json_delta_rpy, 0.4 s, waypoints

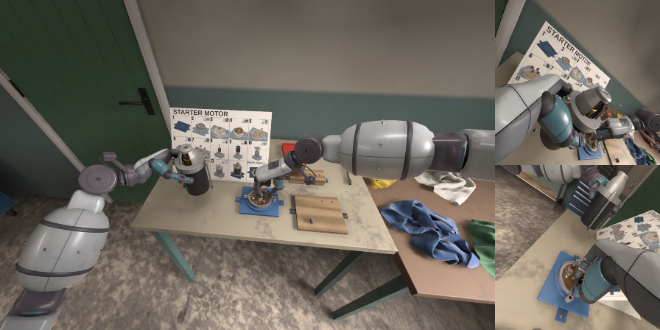R 645 -22 52, 0 1 -100, 9 100 1, 7, tips 21 40 152, 23 77 155, 9 56 78. L 628 234 180, 3 -95 -30, -100 -5 8, 77, tips 13 -11 153, 32 -106 155, 8 -110 155. Base. Camera 207 9 611, 72 7 -69, 9 -100 0

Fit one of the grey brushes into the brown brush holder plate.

{"right": {"position": {"x": 0.1, "y": -1.0, "z": 7.7}, "rotation": {"roll": -0.5, "pitch": -0.2, "yaw": -0.1}, "grip": 0.12, "thumb": {"thumb_x": 0.0, "thumb_y": -7.3, "thumb_z": 0.9}, "index": {"index_x": 0.0, "index_y": 2.6, "index_z": 0.0}, "middle": {"middle_x": 0.0, "middle_y": 0.5, "middle_z": 2.5}}, "left": {"position": {"x": -1.9, "y": 0.3, "z": 3.9}, "rotation": {"roll": -0.2, "pitch": -0.3, "yaw": 0.0}, "grip": 0.52, "thumb": {"thumb_x": 12.0, "thumb_y": -46.1, "thumb_z": -8.4}, "index": {"index_x": -0.7, "index_y": 24.0, "index_z": -2.1}, "middle": {"middle_x": 0.2, "middle_y": 26.0, "middle_z": -4.9}}, "base": {"forward": 0.0, "left": -0.4, "turn_left": 0.0}}
